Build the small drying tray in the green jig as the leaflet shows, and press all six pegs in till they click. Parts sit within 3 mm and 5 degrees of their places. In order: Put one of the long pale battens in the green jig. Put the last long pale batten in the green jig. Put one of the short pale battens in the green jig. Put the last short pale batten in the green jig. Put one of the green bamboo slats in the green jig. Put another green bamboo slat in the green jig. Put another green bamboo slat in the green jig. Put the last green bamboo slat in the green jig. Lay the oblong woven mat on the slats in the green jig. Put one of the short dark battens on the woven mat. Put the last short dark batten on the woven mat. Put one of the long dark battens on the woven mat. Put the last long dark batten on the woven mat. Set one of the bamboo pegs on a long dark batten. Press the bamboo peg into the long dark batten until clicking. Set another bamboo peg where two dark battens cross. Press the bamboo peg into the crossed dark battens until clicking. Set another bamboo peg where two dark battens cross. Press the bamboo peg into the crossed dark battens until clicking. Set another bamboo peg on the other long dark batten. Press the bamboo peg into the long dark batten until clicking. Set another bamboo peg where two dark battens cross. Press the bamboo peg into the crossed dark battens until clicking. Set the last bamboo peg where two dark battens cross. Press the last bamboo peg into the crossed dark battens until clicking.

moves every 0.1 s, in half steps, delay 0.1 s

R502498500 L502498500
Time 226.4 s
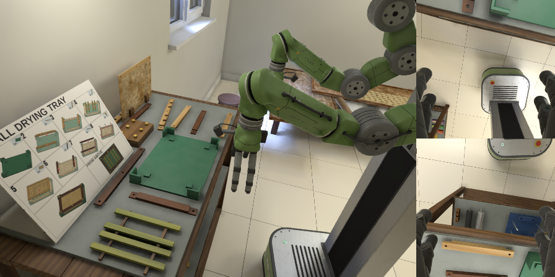C534 R576623508500600500493500400126t518426647i518574647m482574647r482426647e647586490 L536623397500600500507500600126t518574647i518426647m482426647r482574647e610580392

hold
Re498506502
R502500498t500502500i500498500m500498500r500502500
R507502491t500508500i500492500m500492500r500508500
R514506481t500512500i500488500m500488500r500512500
R530520465t500511500i500489500m500489500r500511500
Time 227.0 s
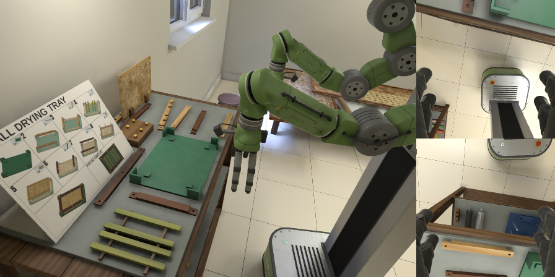C534 R577623507500600500493500400121t518431647i518568647m482568647r482432647e648588489 L536623397500600500507500600126t518574647i518426647m482426647r482574647e610580392

R545530450t500508499i500489499m500489499r500511499
R563530450t500506500i500489500m500489500r500511500e574508487
R577524457500498500500t500505500i500489500m500489500r500511500e590492489
R588516465500496500500t500506500i500488500m500488500r500512500
R595512471498494500500t500507500i500489500m500489500r500511500
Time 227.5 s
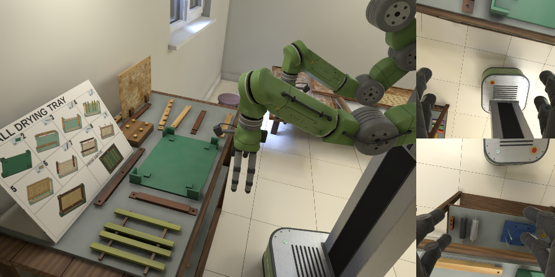C534 R592629496500600501494501400091t518444647i518551647m482551647r482449647e668589487 L536623397500600500507500600126t518574647i518426647m482426647r482574647e610580392

R595508477498494500500t500508500i500489500m500489500r500511500
R591508479500494498500t500509500i500488500m500488500r500512500
R586508481500494498500t500509500i500488500m500488500r500512500
R584510480t500509500i500488500m500488500r500512500
R564508484t500509500i500489500m500489500r500511500
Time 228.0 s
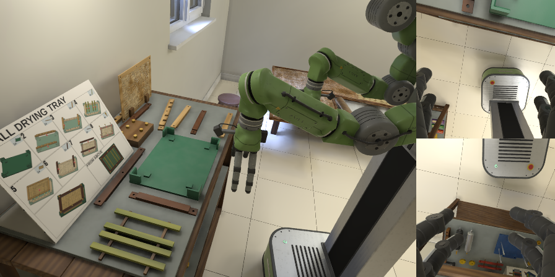C534 R615632490500600500499500400062t518457647i518534647m482534647r482466647e693585487 L536623397500600500507500600126t518574647i518426647m482426647r482574647e610580392

R539506490500498500500t500512500i500495500m500495500r500505500
R519504496t500512500i500495500m500495500r500505500
Ri500499500m500499500r500501500e502514498
Rt500507498i500486496m500486496r500514496e494514497
Rt500502500i500499500m500499500r500501500
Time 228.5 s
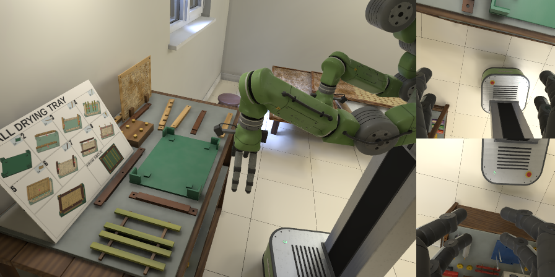C534 R622633489500600500500500400038t518472647i518526647m482526647r482474647e698585489 L536623397500600500507500600126t518574647i518426647m482426647r482574647e610580392

Rt500504499i500495499m500495499r500505499
Rt500501501i500505502m500505502r500495502
hold
hold
R504500498i500502500m500502500r500498500
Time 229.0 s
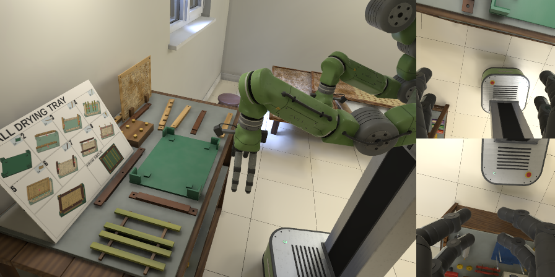C534 R622633489500600500500500400032t518475647i518523647m482523647r482477647e698585489 L536623397500600500507500600126t518574647i518426647m482426647r482574647e610580392

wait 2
R502500500
hold
B500500498
B502502493
B505505485
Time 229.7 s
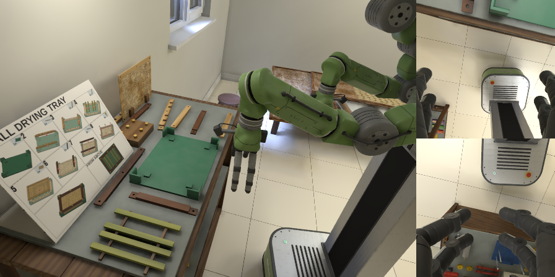C534 R623633489500600500500500400033t518475647i518524647m482524647r482476647e699585489 L536623398500600500507500600126t518574647i518426647m482426647r482574647e610580393

B508508476
B510510467
B512513459
B515515452
B518517444
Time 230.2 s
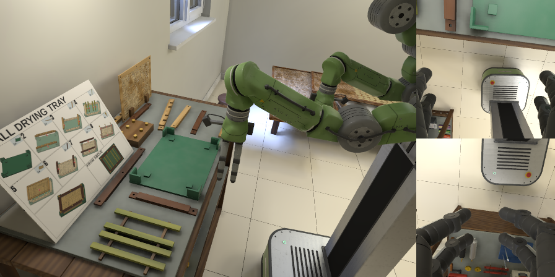C534 R624633489500600500487500401033t518475647i518524647m482524647r482476647e699585479 L526623410500600500520500598126t518574647i518426647m482426647r482574647e598580395

B519519438
B521521432
B523522426
B525523423
B526524418
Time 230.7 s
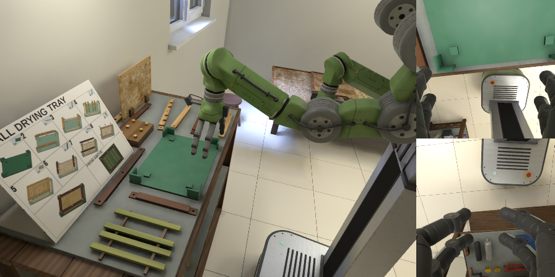C534 R625633489500600500463500407033t518475647i518524647m482524647r482476647e695585461 L510622436500600500543500590126t518574647i518426647m482426647r482574647e577580404

B527525416
L500500500 B527525414
B527525414
B528525413
B527525415
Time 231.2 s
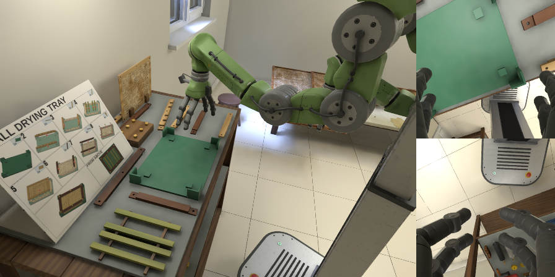C534 R627633489500600500436500423033t518475647i518524647m482524647r482476647e685585441 L501623473500600500569500573126t518574647i518426647m482426647r482574647e556580423

B527525416
B525524419
B524523423
B523521428
B521520434
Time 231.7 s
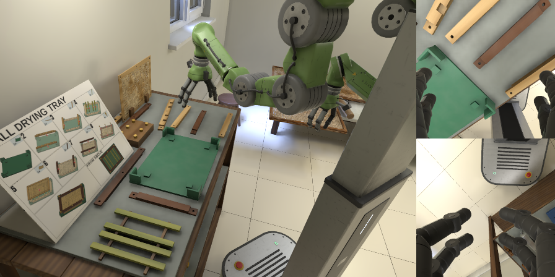C534 R628633488500600500417500444033t518475647i518524647m482524647r482476647e671585425 L503623509500600500587500550126t518574647i518426647m482426647r482574647e541580445

B519518439
B516517445
B515514452
B512512461
B510510469
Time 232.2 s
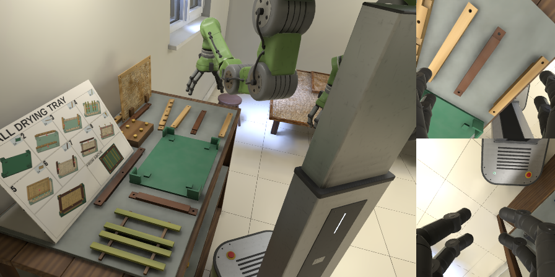C534 R629633487500600500408500461033t518475647i518524647m482524647r482476647e659585418 L511623532500600500594500533126t518574647i518426647m482426647r482574647e536580461

B507507477
B504504486
hold
hold
hold
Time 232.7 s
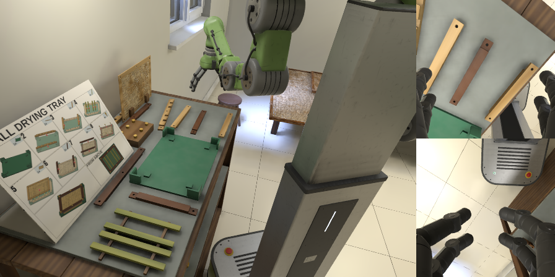C534 R629633487500600500406500465033t518475647i518524647m482524647r482476647e656585416 L513623537500600500596500528126t518574647i518426647m482426647r482574647e535580465

hold
hold
L498500500t500499500i500501500m500501500r500499500
L494500501500494500500t500494500i500506500m500506500r500494500
L490500503500486500500t500488500i500512500m500512500r500488500
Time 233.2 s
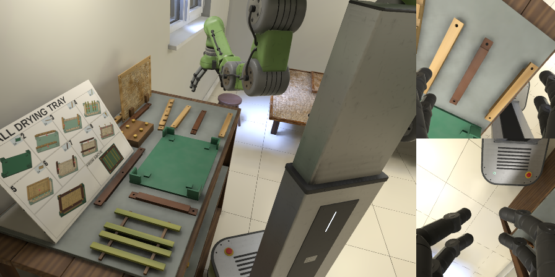C534 R629633487500600500406500465033t518475647i518524647m482524647r482476647e656585416 L513623537500600500595500530126t518572647i518428647m482428647r482572647e535580466

L486502503500470500500t500489500i500512500m500512500r500488500e493496507
L481508504500456500500t500491500i500511500m500511500r500489500e493498505
L477512506500444500500t500494500i500511500m500511500r500489500
L475514506500440500500t500495500i500511500m500511500r500489500
L475514508500436500500t500495500i500511500m500511500r500489500
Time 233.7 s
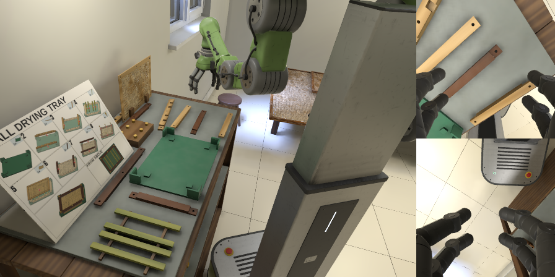C534 R629633487500600500406500465033t518475647i518524647m482524647r482476647e656585416 L508625538500600500576500565095t518557647i518446647m482446647r482554647e532581468

L473516507502436502500t500493500i500511500m500511500r500489500
L471516507502436502500t500492500i500511500m500511500r500489500
L471518505500438500500t500491500i500511500m500511500r500489500
L471520507500436500500t500491500i500512500m500512500r500488500
L469522507500436500500t500491500i500512500m500512500r500488500
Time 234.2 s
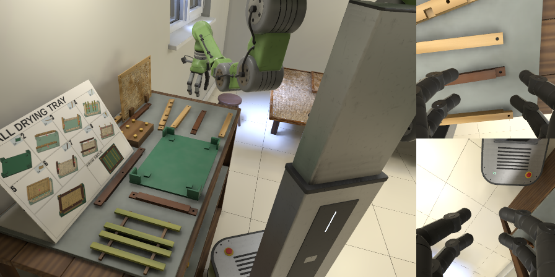C534 R629633487500600500406500465033t518475647i518524647m482524647r482476647e656585416 L500630541500600500529500596068t518546647i518462647m482462647r482538647e529584471

L467522505500436500500t500492500i500512500m500512500r500488500
L466522503502436500500t500490500i500506500m500506500r500494500
L466522503502436502500t500488500i500506500m500506500r500494500
L466522501500438502500t500488500
L464522498500436500500t500496499i500508498m500508498r500492498
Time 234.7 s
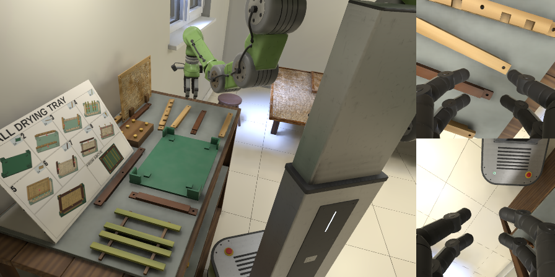C534 R629633487500600500406500465033t518475647i518524647m482524647r482476647e656585416 L491636542500600500472500596040t518530647i518474647m482474647r482526647e524586474

L462524498500436500500t500487496i500522493m500522493r500478493
L460524496500436502500t500498500i500502500m500502500r500498500
L461524492500436502500t500489498i500509497m500509497r500491497
L461524488502434500500t500503502i500489503m500489503r500511503
L459524486502434500500t500502501
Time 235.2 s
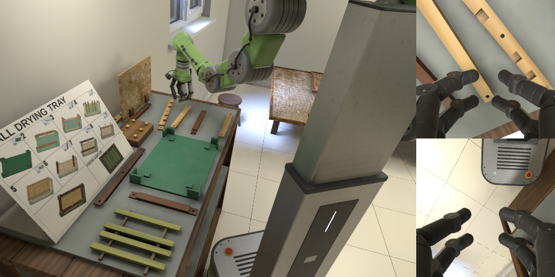C534 R629633487500600500406500465033t518475647i518524647m482524647r482476647e656585416 L481643541501600500424501565019t518520645i518485644m482485644r482515644e520587475

L457524484500434502500
L458524482500436502500i500495501m500495501
L458524482500440502500
L462524480500446500500
L470518483502462500500
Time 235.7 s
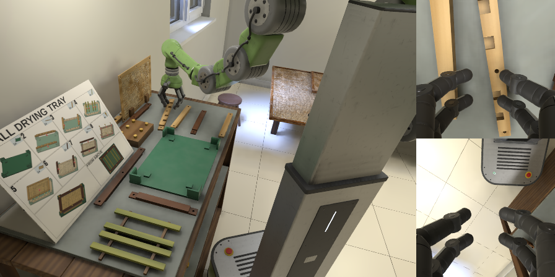C534 R629633487500600500406500465033t518475647i518524647m482524647r482476647e656585416 L470650536500600499401500515032t518524647i518476646m482476646r482524646e515587474

L479514486502480500500
L489506493500492502500
hold
hold
hold
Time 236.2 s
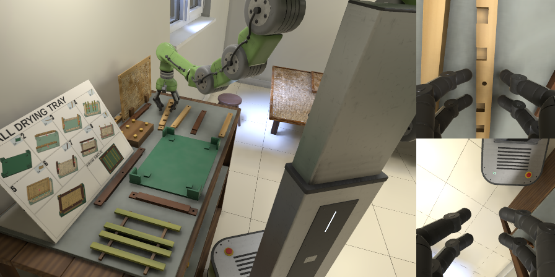C534 R629633487500600500406500465033t518475647i518524647m482524647r482476647e656585416 L467652535500600500400500506033t518524647i518476646m482476646r482524646e513588474

hold
hold
L502496496
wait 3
L504498502502500500500
L504502504
